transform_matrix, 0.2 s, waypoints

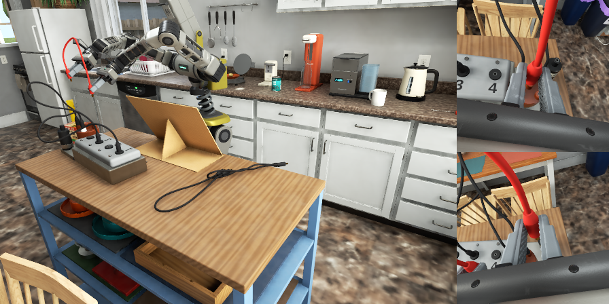R 660 -58 1259, 81 33 -48, 38 -93 -1, 17. L 597 43 1196, 83 12 -55, 13 -99 -1, 17. Base. Camera 837 1512 1471, -50 -76 -41, -83 56 -3
right matrix: 0.452 0.376 0.809 0.660 0.175 -0.927 0.332 -0.058 0.875 -0.008 -0.485 1.259; gripper: 0.017
left matrix: 0.544 0.134 0.828 0.597 0.067 -0.991 0.116 0.043 0.836 -0.008 -0.548 1.196; gripper: 0.017
base: 0.000 0.000 0.000

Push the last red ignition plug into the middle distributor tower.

right matrix: 0.397 0.416 0.818 0.711 0.173 -0.909 0.379 -0.042 0.902 -0.008 -0.433 1.253; gripper: 0.000
left matrix: 0.530 0.177 0.829 0.621 0.089 -0.984 0.153 0.039 0.843 -0.007 -0.538 1.154; gripper: 0.000
